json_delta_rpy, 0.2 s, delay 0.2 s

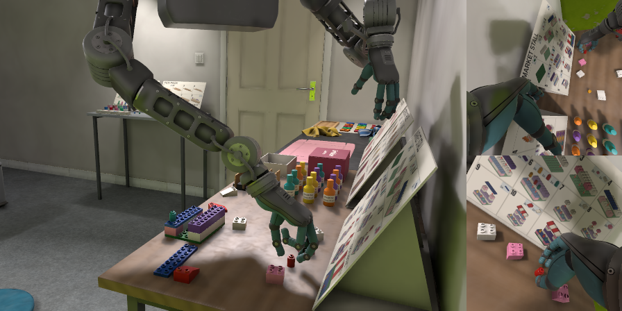R 498 -6 31, 0 1 -100, 70 72 1, 26, tips 15 26 124, 24 66 125, 6 68 125, -10 40 66. L 302 305 308, -46 0 -89, -89 0 46, 96, tips 15 12 123, 21 -106 124, 4 -106 125, -13 -107 122. Base. Camera 1121 -364 390, -91 34 -22, 34 94 2

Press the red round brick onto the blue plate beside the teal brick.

{"right": {"position": {"x": 0.2, "y": -0.3, "z": -1.7}, "grip": 0.14, "thumb": {"thumb_x": 0.2, "thumb_y": 3.1, "thumb_z": 0.0}, "index": {"index_x": -1.0, "index_y": -3.2, "index_z": 0.1}, "middle": {"middle_x": 0.0, "middle_y": -2.6, "middle_z": 0.0}}}
